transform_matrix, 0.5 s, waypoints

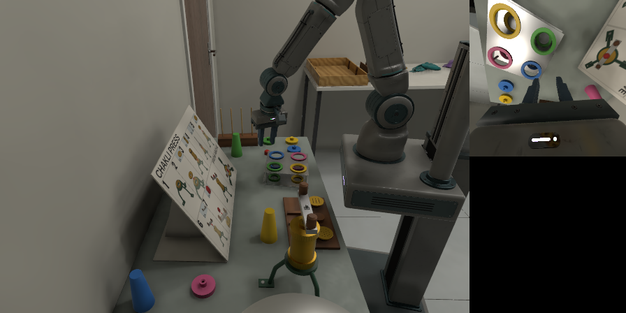R 436 52 125, 10 -15 -98, 82 57 0, 34. Base. Camera 291 984 607, 24 -83 -50, -97 -25 -4
matrix: -0.559 0.823 0.102 0.436 0.810 0.568 -0.146 0.052 -0.178 0.001 -0.984 0.125; gripper: 0.034
base: 0.000 0.000 0.000

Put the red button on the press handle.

matrix: -0.297 0.955 0.007 0.452 0.955 0.297 -0.003 -0.075 -0.004 0.006 -1.000 0.053
